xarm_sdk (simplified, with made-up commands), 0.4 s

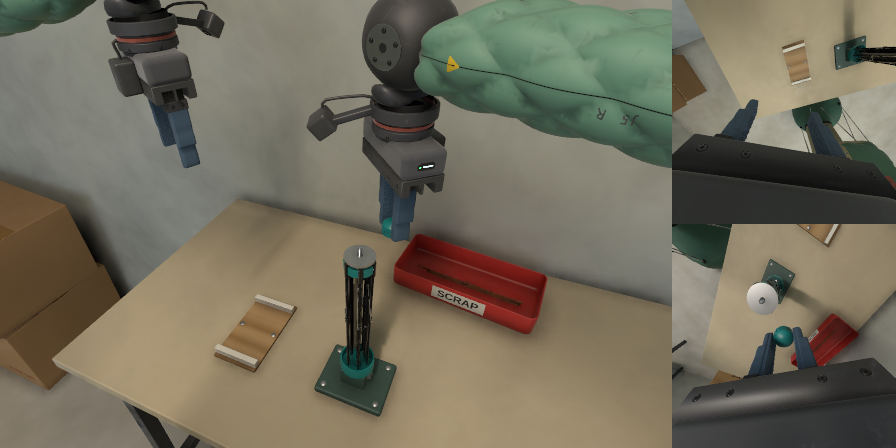R 650 42 1035, 0 0 -100, 62 79 0, 26. L 563 318 1102, 0 -1 -100, -32 -95 1, 70. Camera 295 -122 1322, 65 46 -60, 57 -82 -2
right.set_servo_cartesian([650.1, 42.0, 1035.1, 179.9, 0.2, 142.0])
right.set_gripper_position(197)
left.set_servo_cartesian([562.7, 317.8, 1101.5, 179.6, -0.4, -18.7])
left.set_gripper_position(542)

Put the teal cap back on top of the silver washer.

right.set_servo_cartesian([602.4, 60.0, 1042.1, 180.1, -0.3, 153.4])
right.set_gripper_position(5)
left.set_servo_cartesian([561.1, 322.7, 1101.3, 179.9, -0.1, -18.7])
